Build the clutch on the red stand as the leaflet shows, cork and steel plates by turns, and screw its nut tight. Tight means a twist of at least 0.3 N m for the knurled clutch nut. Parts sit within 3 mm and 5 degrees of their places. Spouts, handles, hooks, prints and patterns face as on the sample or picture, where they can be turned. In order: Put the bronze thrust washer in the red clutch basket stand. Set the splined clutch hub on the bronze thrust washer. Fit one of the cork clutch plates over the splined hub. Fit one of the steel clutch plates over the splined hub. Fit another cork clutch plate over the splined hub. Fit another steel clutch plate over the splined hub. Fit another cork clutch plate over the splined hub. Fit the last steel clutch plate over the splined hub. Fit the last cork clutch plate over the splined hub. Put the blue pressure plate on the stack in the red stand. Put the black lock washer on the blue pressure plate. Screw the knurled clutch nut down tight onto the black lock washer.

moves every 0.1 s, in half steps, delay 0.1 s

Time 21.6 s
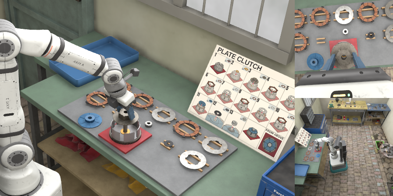C536 R491767589522594525575500433054e405666541

hold
hold
hold
R499504498
R499512498
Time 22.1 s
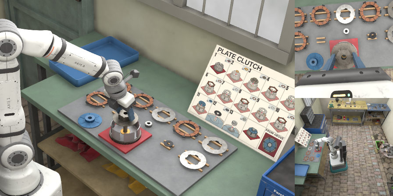C536 R491768589522594525575500433054e405666541

R500520500
R500524500
R500524500
R499524498
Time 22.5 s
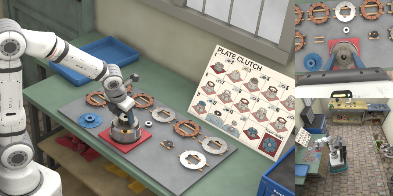C536 R491773589522594525575500433054e408667542

R499524498
R500526500
R500524500
R500524500
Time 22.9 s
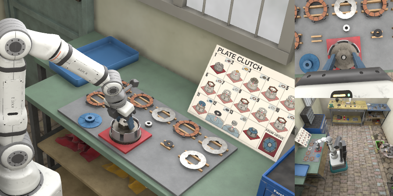C536 R491779589522594525575500433054e412667544

R499520498
R500516500
hold
hold
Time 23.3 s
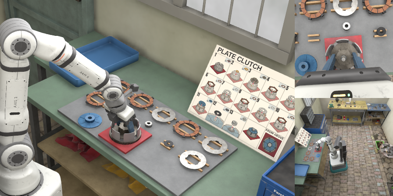C536 R491783589522595525575500433054e414667545

R499496498
hold
R500500500500500500511
R500500500
hold
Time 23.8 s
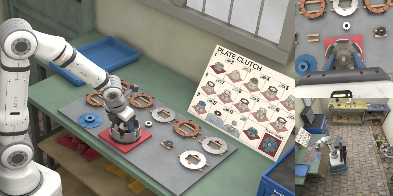C536 R491783589522594525575500433065e414667545

hold
R500498500
R500486500
R500474500
R499468498
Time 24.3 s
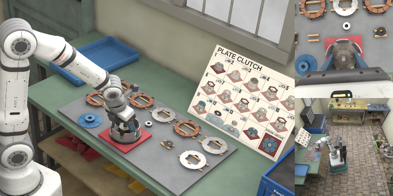C536 R491781589522594525575500433065e412667545

R500470500
R500482500
hold
hold
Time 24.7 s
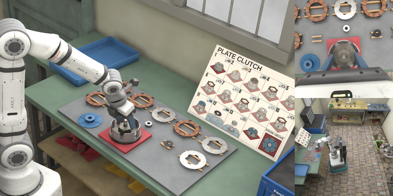C536 R491776589522594525575500433065e410667543

R500482500500500500470
R501464502
R505446514498502501500
R508442533497504503500
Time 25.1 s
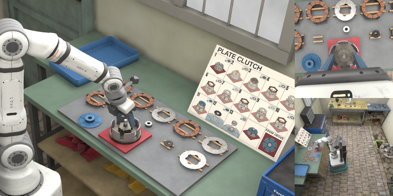C536 R491772590522594525575500433052e407667542

R517462565495508507500
R525490589492512509500
R531512605491514514500
R531514608492514512500
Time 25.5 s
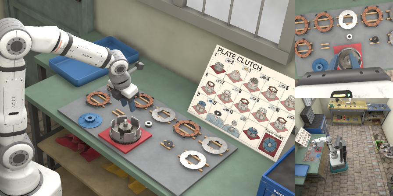C536 R495766604518597519570501429035e417668550

R530514607491514511500
R530514607491516511500
R527516607492516512500
R528518601494514511500
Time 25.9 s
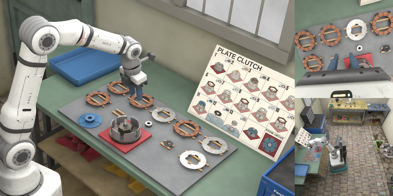C536 R501769626511599510562501421035e432675566

R524532585494514511500
R518546566491514511500
R510556542492512509500
R504556523495510507500
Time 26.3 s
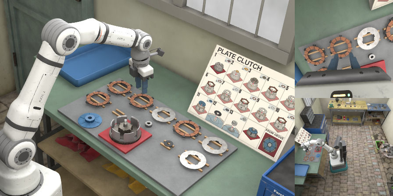C536 R505776642504600503553500415035e442685580

R501548507497508505500
R498536501498506504500
R500520500
hold
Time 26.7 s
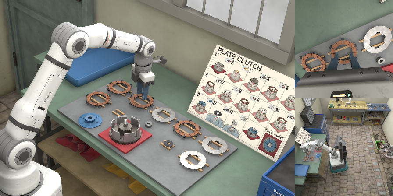C536 R505785644500600500549500413035e446688584

hold
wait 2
R500512500498502501500
R498522501498504501500
R498528501
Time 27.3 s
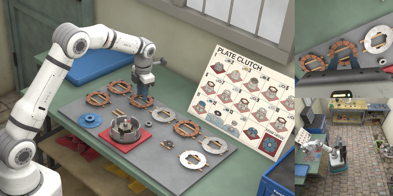C536 R505787644500600500548500412035e447689585

R500520500
R500512500
hold
hold
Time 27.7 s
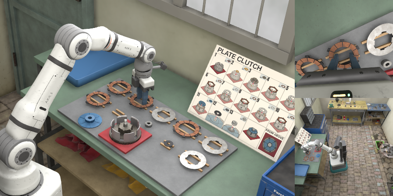C536 R505791644500600500547500412035e447690585

R500502500500500500511
hold
hold
hold
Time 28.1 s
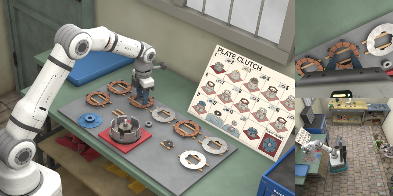C536 R505791644500600500547500412043e447690585

hold
R498500501
R498492501
R498476501
R500452500
R500430500500502500500
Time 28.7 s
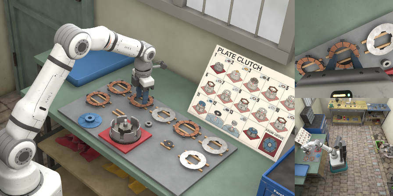C536 R505788644500600500547500412043e446689584

R498416489500504500500
R492412473500506500500
R486424448500506500500
R480448422500506500500
